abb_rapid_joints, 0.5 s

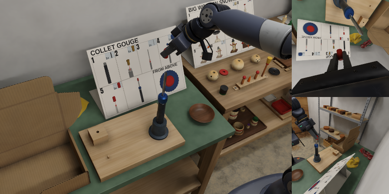R joints -14 22 79 20 46 -33, 587 185 372, 48 37 -80, -60 80 1, 17. Torso joints 540. Camera -105 562 959, 63 -29 -72, -37 -93 4
MoveAbsJ [-13.6,21.8,79.3,20.1,45.9,-33.1], vmax, fine, tool0;
g_MoveTo 17.0;
Set_torso [540.1];

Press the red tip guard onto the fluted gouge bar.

MoveAbsJ [-22.4,11.9,87.3,8.4,44.3,-12.9], vmax, fine, tool0;
g_MoveTo 0.2;
